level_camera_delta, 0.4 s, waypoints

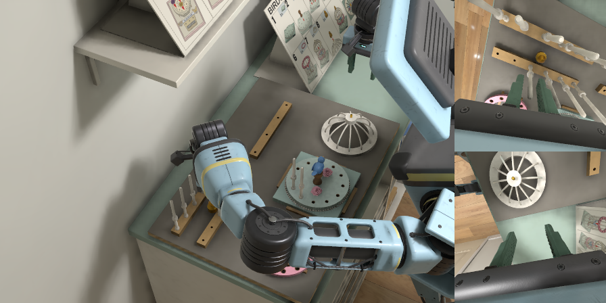R 283 1218 1273, 0 100 0, -88 0 48, 52. L -104 1277 930, 0 100 -1, 34 1 94, 24. Base. Camera 2196, -5 77 64, 100 6 0

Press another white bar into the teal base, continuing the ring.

R500500500 L499500500500500500476
